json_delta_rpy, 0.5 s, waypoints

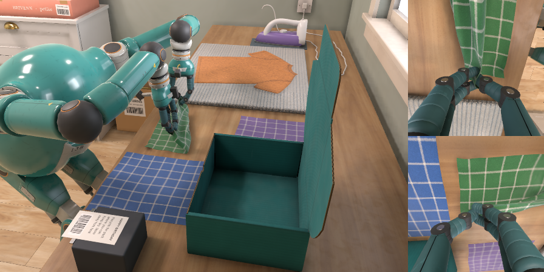R 462 32 830, 12 11 -99, -29 95 7, 0, tips 0 -4 145, 12 1 147, -12 3 146. L 399 222 828, 1 -8 -100, -96 -27 1, 0, tips 0 2 144, 12 -2 148, -12 1 145. Base. Camera 953 -783 1382, -36 77 -53, 91 42 0

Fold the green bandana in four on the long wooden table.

{"right": {"position": {"x": -26.4, "y": -7.5, "z": -35.6}, "rotation": {"roll": 0.7, "pitch": -2.7, "yaw": -0.4}, "thumb": {"thumb_x": 0.0, "thumb_y": 28.7, "thumb_z": -19.1}, "index": {"index_x": 0.0, "index_y": -24.8, "index_z": -15.6}, "middle": {"middle_x": 0.0, "middle_y": -21.7, "middle_z": -12.7}}, "left": {"position": {"x": -24.2, "y": -6.2, "z": -36.5}, "thumb": {"thumb_x": 0.0, "thumb_y": -27.7, "thumb_z": -19.2}, "index": {"index_x": 0.0, "index_y": 25.9, "index_z": -15.7}, "middle": {"middle_x": 0.0, "middle_y": 20.6, "middle_z": -12.7}}}
